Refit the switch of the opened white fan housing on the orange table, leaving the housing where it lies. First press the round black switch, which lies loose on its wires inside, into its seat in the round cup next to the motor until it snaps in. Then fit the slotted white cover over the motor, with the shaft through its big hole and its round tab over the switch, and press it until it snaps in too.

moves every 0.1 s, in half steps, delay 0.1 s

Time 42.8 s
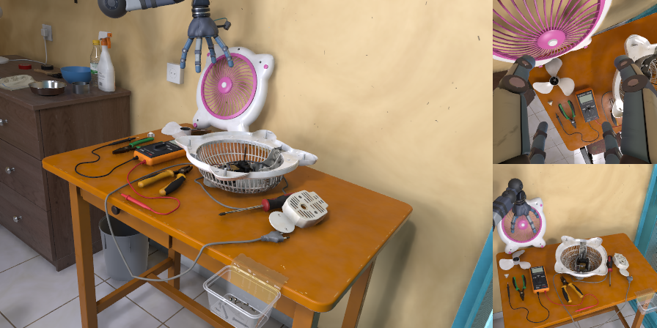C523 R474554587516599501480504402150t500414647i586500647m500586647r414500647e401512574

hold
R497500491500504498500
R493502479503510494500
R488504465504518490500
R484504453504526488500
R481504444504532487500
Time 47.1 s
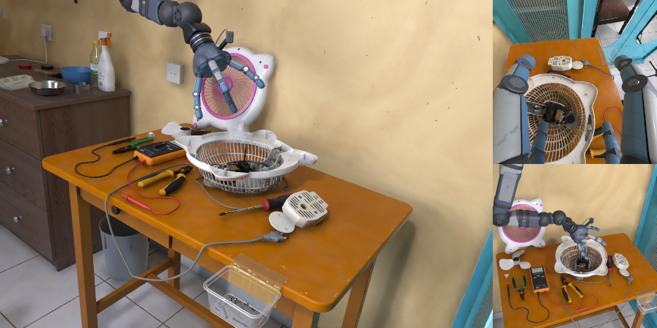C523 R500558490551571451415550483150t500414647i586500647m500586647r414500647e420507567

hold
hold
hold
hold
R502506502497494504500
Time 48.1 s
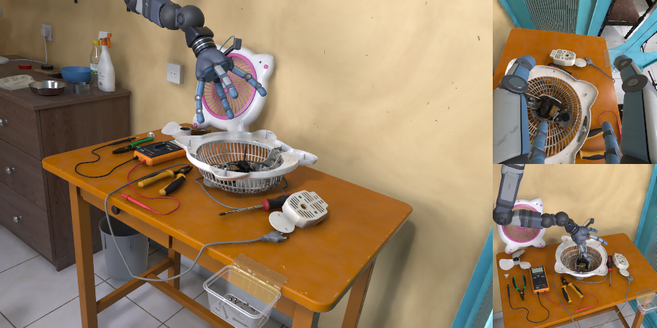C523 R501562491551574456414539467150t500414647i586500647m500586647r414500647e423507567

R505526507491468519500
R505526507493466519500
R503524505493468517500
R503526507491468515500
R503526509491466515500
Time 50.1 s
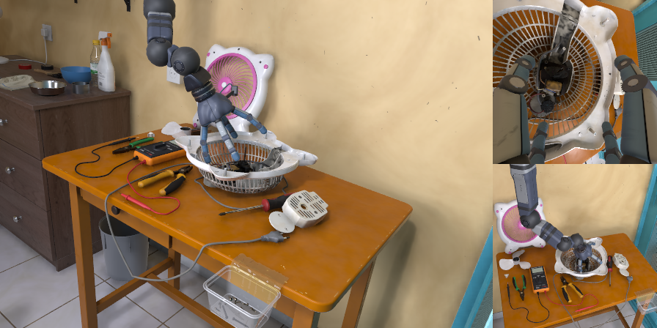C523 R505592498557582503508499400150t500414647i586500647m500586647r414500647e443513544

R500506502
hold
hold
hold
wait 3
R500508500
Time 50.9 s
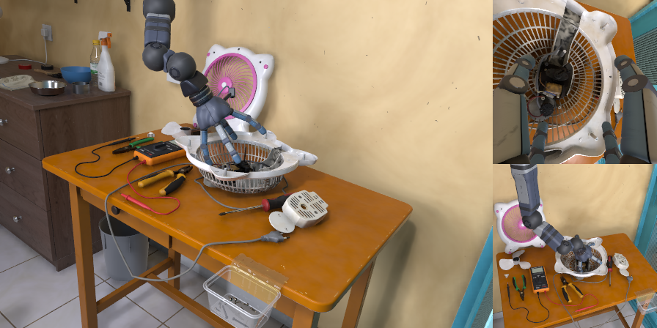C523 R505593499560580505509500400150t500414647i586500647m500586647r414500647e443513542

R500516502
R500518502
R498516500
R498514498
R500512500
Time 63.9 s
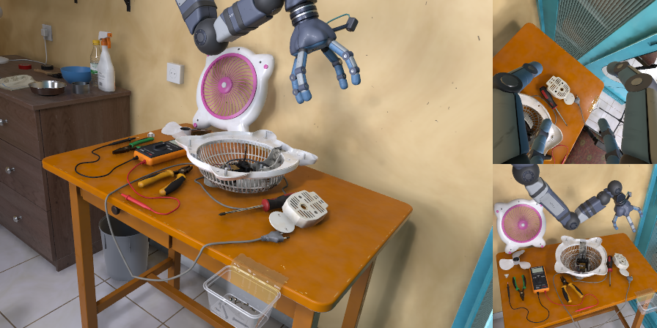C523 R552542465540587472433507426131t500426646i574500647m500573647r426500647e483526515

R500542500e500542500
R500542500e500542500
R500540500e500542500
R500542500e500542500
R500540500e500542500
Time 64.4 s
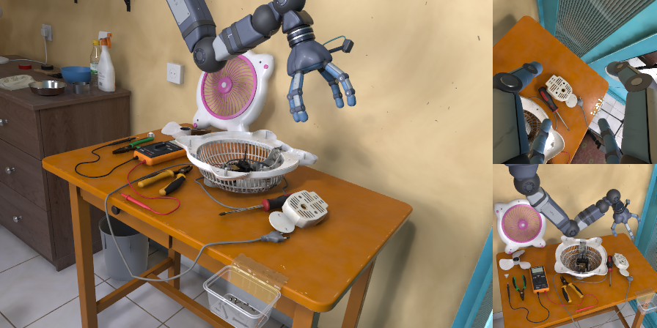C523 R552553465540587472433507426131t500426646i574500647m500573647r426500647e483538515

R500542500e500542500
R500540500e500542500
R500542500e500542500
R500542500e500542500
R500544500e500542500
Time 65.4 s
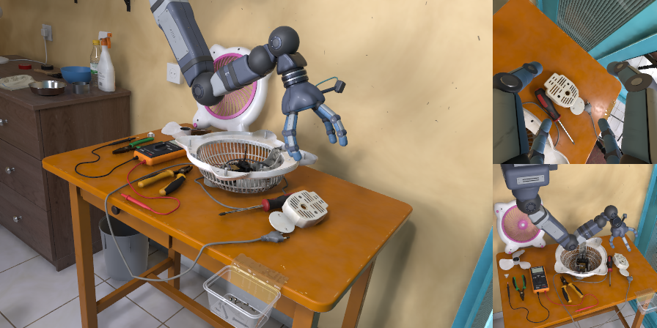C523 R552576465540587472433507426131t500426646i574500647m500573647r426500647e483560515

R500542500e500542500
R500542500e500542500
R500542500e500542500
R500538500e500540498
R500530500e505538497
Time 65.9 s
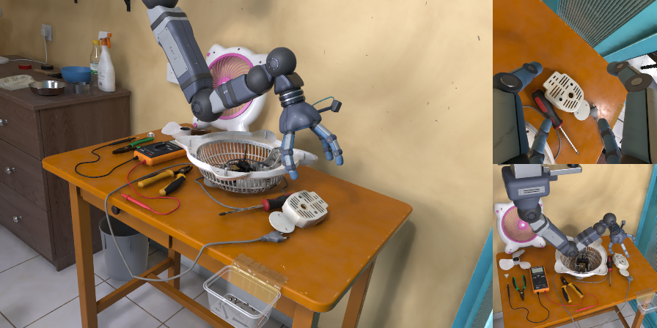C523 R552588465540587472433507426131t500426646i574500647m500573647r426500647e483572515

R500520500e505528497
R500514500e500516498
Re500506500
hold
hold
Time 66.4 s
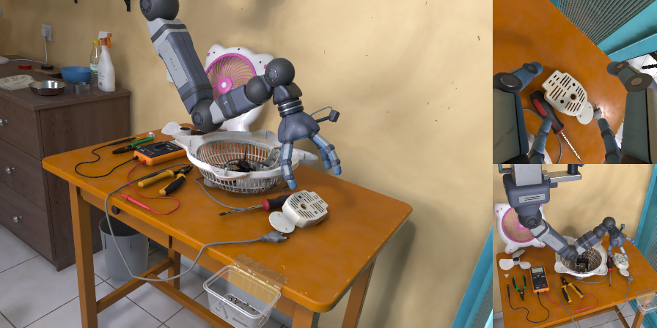C523 R552593465540587472433507426131t500426646i574500647m500573647r426500647e484578515

R502506498503500505500
R502512498508500512500
R505514497513500518500
R505518497518500523500
R505520497520500528500
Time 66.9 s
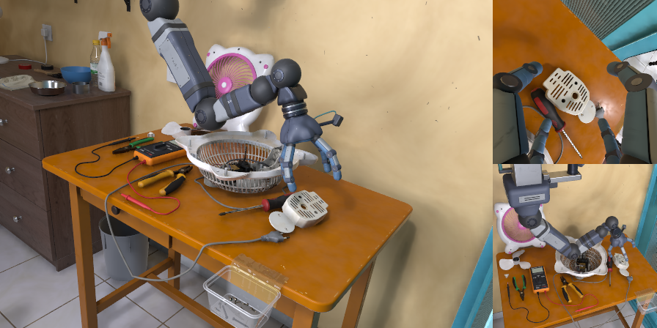C523 R553595465533592477432506427131t500426646i574500647m500573647r426500647e487575512

R505520497521500530500
R505520495521500530500
R505522495522500528500
R505522497522500528500
R505522497520500528500
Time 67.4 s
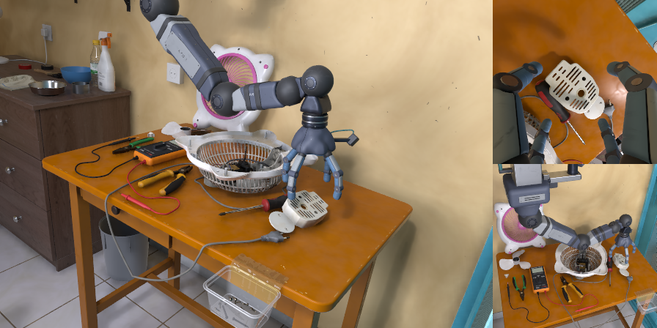C523 R553601464507600496431502427131t500426646i574500647m500573647r426500647e498561504

R502526498516500523500
R500532500513500516500
R495534503507500509500
R495530503
R493530505
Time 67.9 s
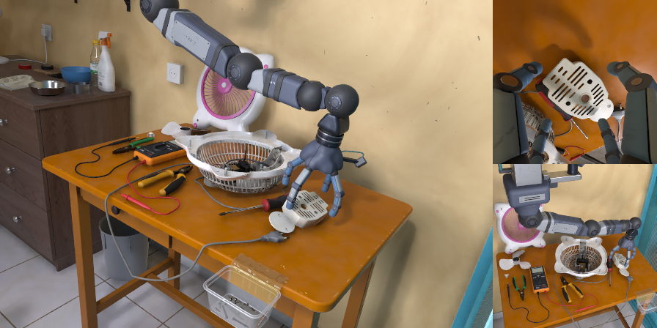C523 R553608464488599510431499427131t500426646i574500647m500573647r426500647e507542498

R498524502
R500514500
hold
hold
Rt500503500i499500500m500499500r502500500
Rt500507500i495500500m500496500r505500500
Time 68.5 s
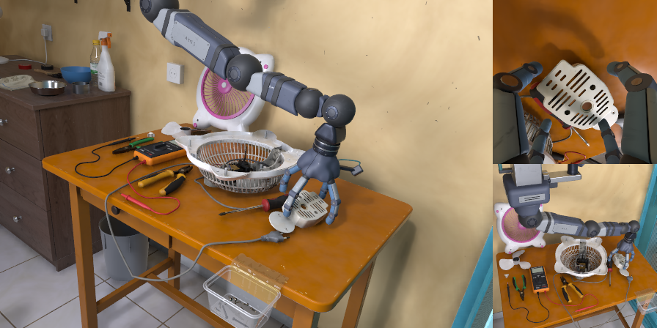C523 R552613465488599509431499427131t500426646i574500647m500573647r426500647e506543498

Rt500510500i492500500m500492500r509500500
Rt500510500i490500500m500490500r511500500
Rt500500501i497500501m500497501r504500501
Rt500504501i490500501m500490501r510500501
Rt500511500i482500500m500481500r518500500
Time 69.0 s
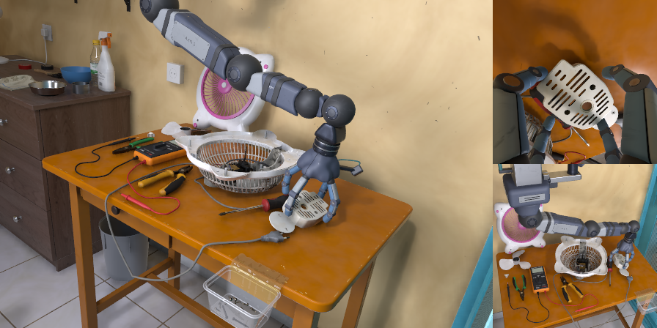C523 R552613465488599509431499427116t500434647i565500647m500567647r436500647e506543498

Rt500515500i478500499m500476499r522500499
Rt500516499i479500497m500474497r521500497
Rt500517499i485500498m502475498r511500498
Rt500513499i493500499m503483499r501500499
R498504502t500509500i503500501m502488500r497500501
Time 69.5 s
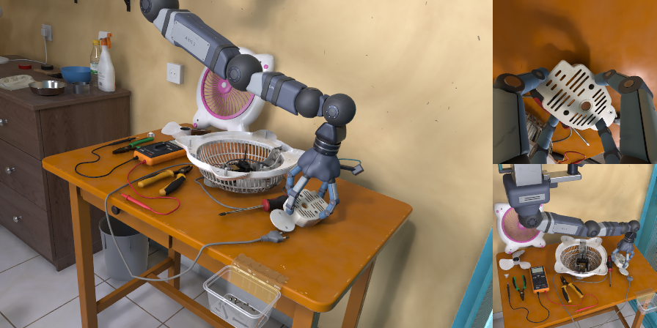C523 R553613465488599509431499427108t500438647i550500646m499562647r454500646e506543498

Rt500506500i507500501m502491500r494499501
Rt500503500i510500501m501494500r492499501
R495500503t500502500m501496500r492500500
R498492502m501496500r494500500e500490500
R500482500i501500500m500497500r495500500e502474498
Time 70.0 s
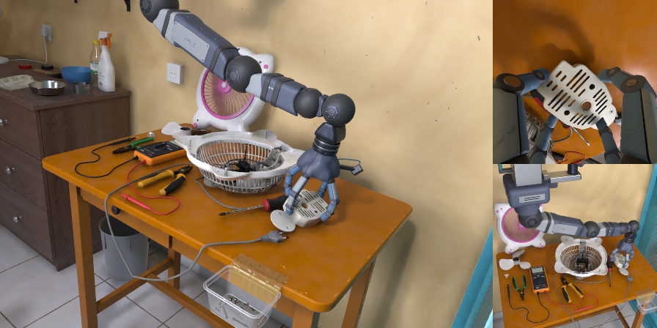C523 R552613465488599509431499427109t500438646i559500647m500563647r445500647e506544499

R502472498t500501500m500497500e502466500
R498470502m500497500e500466500
R498462500i501500499m500497500e500460500
R500454500r498500499e500460500
R500448500m500498500e500462500
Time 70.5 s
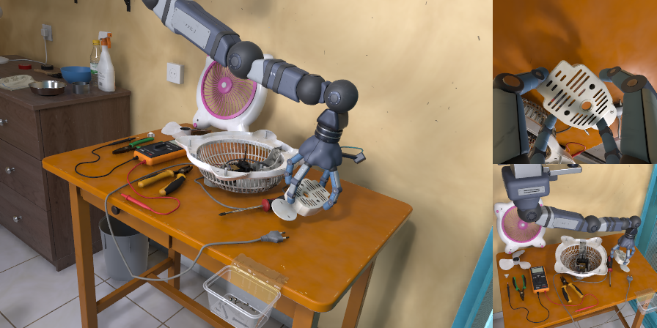C523 R552604465488599509431499427111t500437646i560500647m500564647r442500647e506535499

R500450502i501500500r499500500e500462500
R500454500e500460500
R500458500e500458500
R500458500e500456500
R500458500e500456500
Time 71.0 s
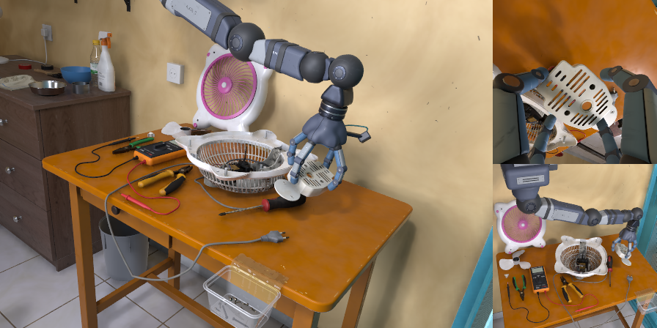C523 R552591465488599509431499427112t500437646i561500647m500564646r440500647e506524499

R500458500i499500500m500496500r501500500e500456500
R500456500i498500500m499495500e500456500
R500456500t500503500m499494500r502500500e500456500
R500456500i498500500e500456500
R500458500e500456500
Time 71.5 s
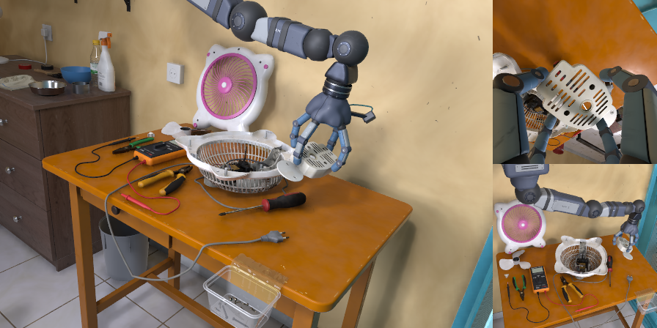C523 R552579465488599509431499427111t500436646i560500647m499564646r441500647e506512499

R500456500m501496500e500458500
R500458500e500458500
R500458500i501500500r499500500e500458500
R500458500e500458500
R500460500t500502501e500458500
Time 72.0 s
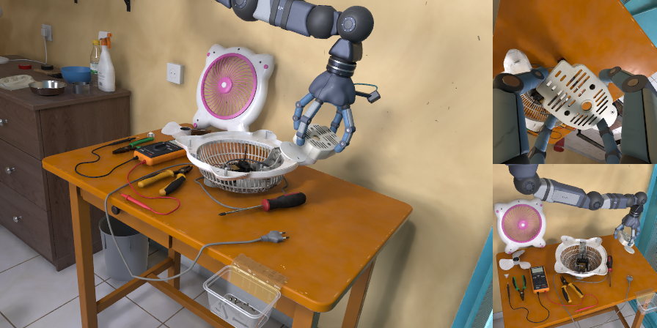C523 R552567465488599509431499427112t500437646i559500647m500564646r442500647e506501499

R500460500m500496501e500458500
R500460500e500458500
R500458500i501500500m500497501r499500500e500458500
R500456500t500502500e500458500
R500458500e500458500
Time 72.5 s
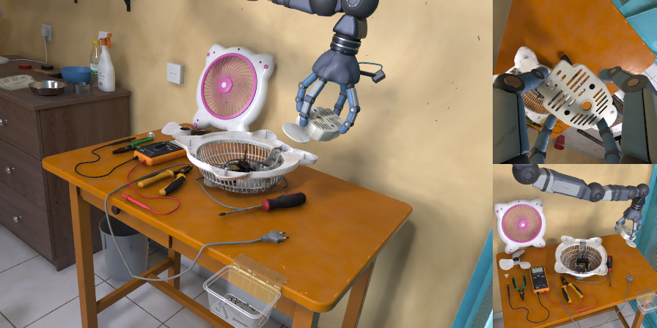C523 R552556465488599509431499427112t500436647i560500647m500565647r441500647e506489499

R500458500t500503500i499500500m499495500r501500500e500458500
R500460500t500505500i497500500m499492500r503500500e500458500
R500458500t500506500i494500500m499490500r506500500e500458500
R500458500i495500500m500491500r505500500e500458500
R500460500t500505500i499500500m500493500r501500500e500458500
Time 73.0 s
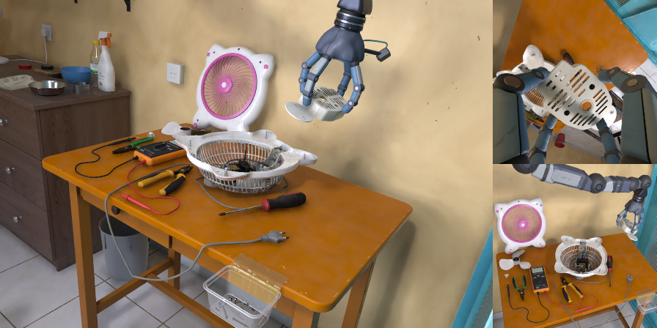C523 R552544465488599509431499427111t500437647i557500647m499564647r444500647e506478499

R500458500t500504500m501494500e500458500
R500458500t500503500i503500500m501495500r497500500e500458500
R500460500t500502500i503500500m501496500r497500500e500458500
R500464500i503500500r497500500e500456500
R500470500r497500500e502454498
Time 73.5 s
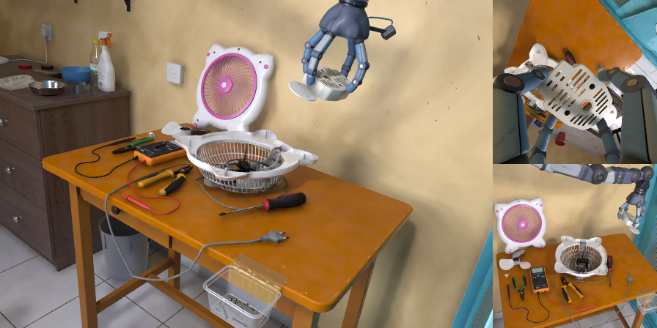C523 R552533465488599509431499427111t500437647i558500647m500564646r443500647e506466499

R500476500t500502500i502500500m500497500e502464500
R500484500e500480500
R500492500e500494500
Ri501500500
Rr499500500
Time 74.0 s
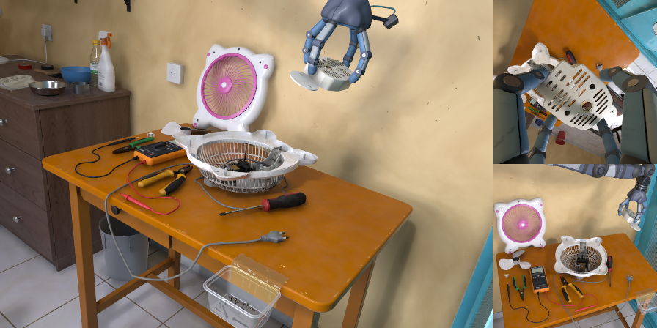C523 R552529465488599509431499427112t500437646i560500647m500564646r441500647e506459499

hold
Ri501500500
hold
R495508507500502498500t500503500i499500500m499495501r501500500
R485520520499506496500t500504500i497500500m499493501r503500500
R474538536497510493500t500505500i496500500m499492501r504500500
R466550547495514491500i496500500m500491500r504500500
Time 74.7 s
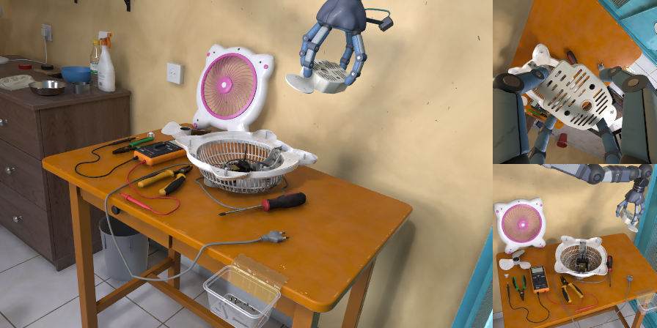C523 R550532468491599509429500429111t500437646i559500647m500564647r442500647e504466501

R456560558496516489500t500504500i498500500m500493500r502500500
R453564561496518487500t500503500i501500500m500494500r499500500
R453566563496518487500i502500500m500495500
R453566563496516487500t500502500i503500500m500496500r497500500
R453568563494514489500
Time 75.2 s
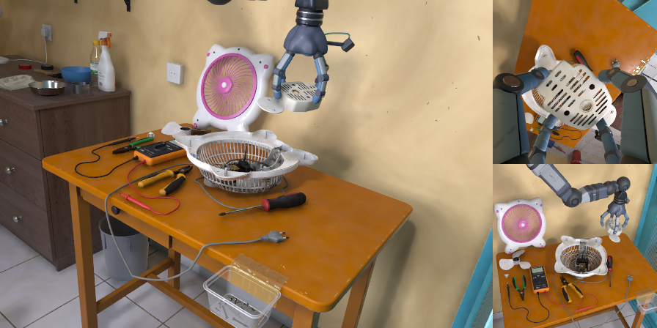C523 R539549484503600506419506441111t500437646i558500647m500564647r443500647e485494517

R453568563494514489500i502500500m501497500
R453568563491512490500r498500500
R453568563489508492500
R458560558491504492500i501500500
R466548547491500494500m500497500
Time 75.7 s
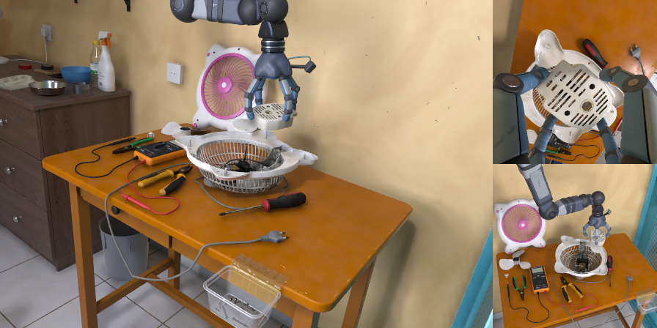C523 R526567501512599497414509450112t500437646i560500647m500564646r440500647e464507535

R471540538490498496500e442512529
R471544540490498496500
R468554545488496498500i499500500m499495500r501500500
R470562546484494499500t500503501i498500500m499493501r502500500
R477564529483496503500r503500500
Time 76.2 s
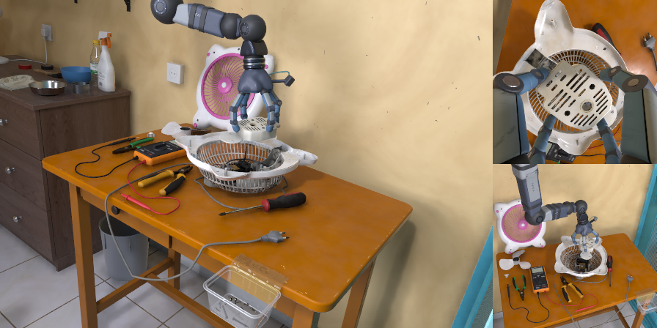C523 R518581512515598487416506447112t500437646i560500647m500564646r440500647e449510543

R489558514487498504500m500494500r502500500
R501542504491500505500t500503500i500500501m501496500r500501500
R500530502493500505500i501500500r499500500
R502514500m501497500r498500500
Rt500502500i501500500
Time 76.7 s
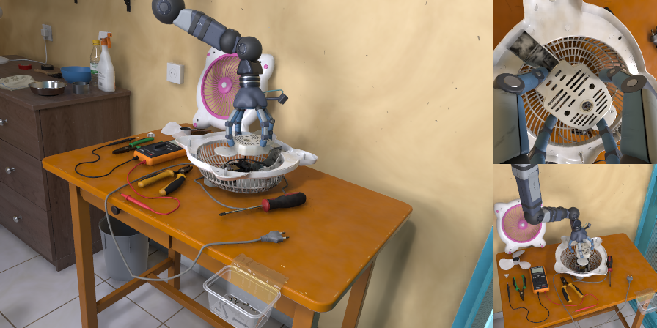C523 R516593515511597477416497445112t500436647i559500647m500564646r442500647e449510544

hold
Ri501500500
hold
Rt500503500i499500500m499495501r501500500
Rt500504500i498500500m499494501r502500500
Ri497500500m499493501r503500500
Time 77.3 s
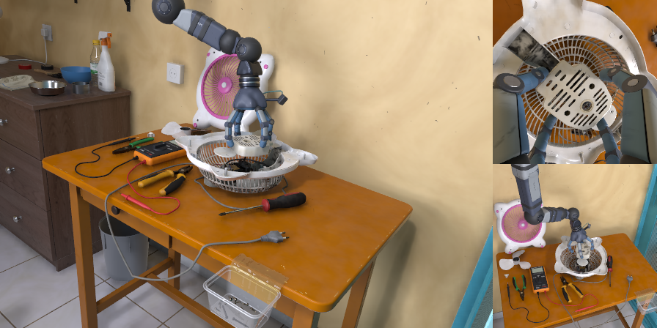C523 R515593515511597477416497445112t500436647i560500647m500564647r441500647e449510544

Rt500505500i497500500m500492500r503500500
Rt500504500m501494500r501500500
Rt500503500i501500500m501495500r499500500
R500502500500500498500t500502500i502500500m501496500r498500500
R500510498499500494500
R500518498498500489500i502500500m500497500r498500500
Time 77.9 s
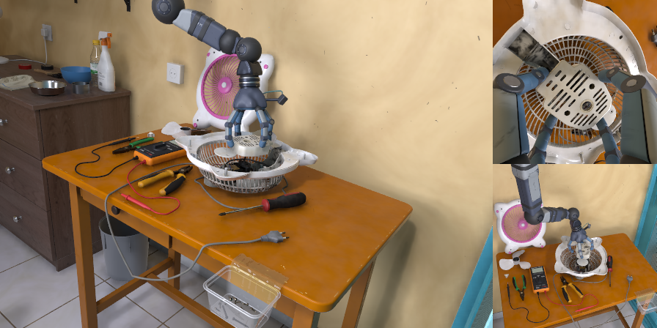C523 R516593515512597478416498445111t500437646i558500647m500564647r443500647e449510544

R500522500
R500524502t500502500
R502522500i501500500r499500500
R500522500
R500518500i501500500r499500500
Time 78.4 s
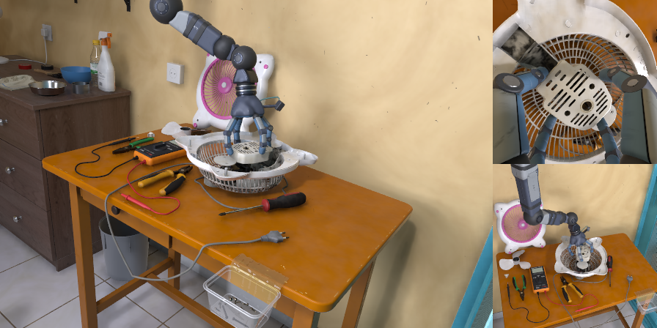C523 R516599515516596476416501445113t500436646i560500647m500565646r441500647e448511544

R500514500i499500500m500495501r501500500
R500510500t500505501i497500500m500492501r503500500
R500508500t500507501i493500500m500488501r507500500
R500508500t500509500i492500500m500486500r508500500
R500508500t500508500i496500500m500489500r504500500
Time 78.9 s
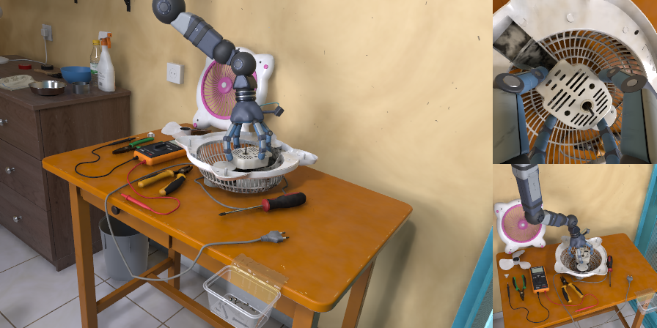C523 R516603515516596477416501445113t500436647i558500647m500565647r443500647e450510544

R502506500t500506500i501500500m500491500r499500500
R500506500t500505500i503500500m500493500r496500500
R500508500t500504500i504500500m499493500r495500500
Rt500503500i504500500m499494501r496500500
Rt500502500i503500500r497500500
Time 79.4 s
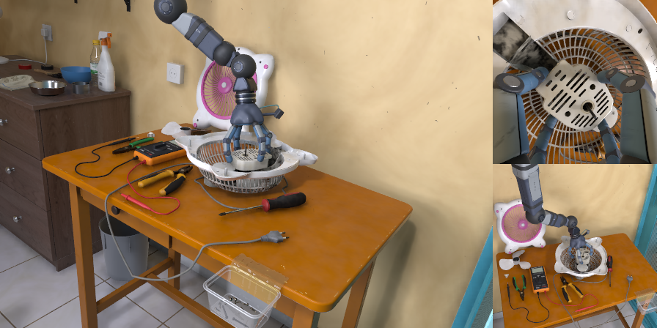C523 R516605515516596476416501445113t500436646i557500647m500566646r444500647e451510544

Rm500494501r497500500
Ri502500500
Rm500495501
hold
Rt500504501i498500500m499492501r502500500
Rt500503500m499493500
Rt500501500i499500500m500499500r501500500
Rt500499500i501500500m500501500r499500500
Rt500499500i502500500m500501500r498500500
Rt500499500i503500500m500501500r497500500
Rt500499500m500502500r497500500
Rt500496500i505500500m500504500r495500500
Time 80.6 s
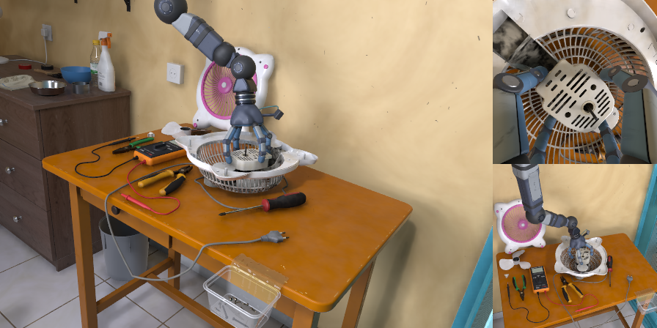C523 R516605515516596477416501445117t500435646i561500647m500567646r440500647e451510543

Rt500493500i509500500m500507500r490500500
Rt500495500m500505500
Rm500502500
Rr497500499
Rm500498500
hold
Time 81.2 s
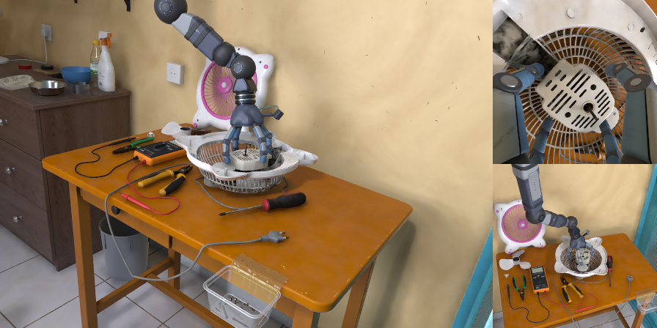C523 R516605515516596477416501445128t500429646i570500647m500573647r430500647e451510543

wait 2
R500498500
R500496500
R500496500
R500492500
R500488500
R500484502
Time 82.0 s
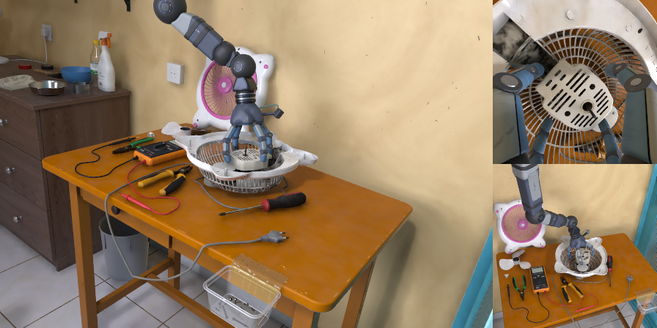C523 R516604515517596477416501445127t500429646i570500647m500572646r429500646e450510544

R500478500
R500476500502502502500
R503482496509500506500
R505484495516500511500
R503486492520500513500
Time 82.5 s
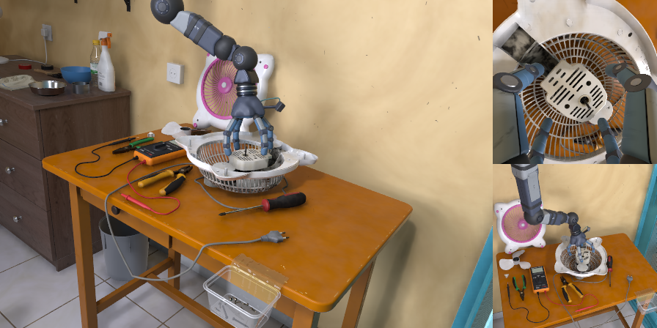C523 R516599515515597479416501446127t500429646i570500647m500571646r429500646e449510544

R505488495516500513500
R501492496509500508500
hold
hold
hold
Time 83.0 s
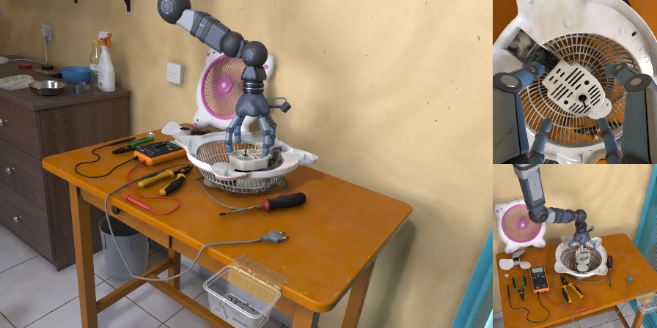C523 R516596514507599490416500445127t500429646i570500647m500571647r429500646e454510541

R500502498504500503500t500503500i499500499m500497500r503500500
R501502496507500505500t500506500i495500499m500494500r507500500
R503502496507500505500t500510500i492500500m500491500r510500500
R502502498509498506500t500510500i490500500m500489500r511500500
R502502498509498506500t500508500i489500500m500488500r512500500
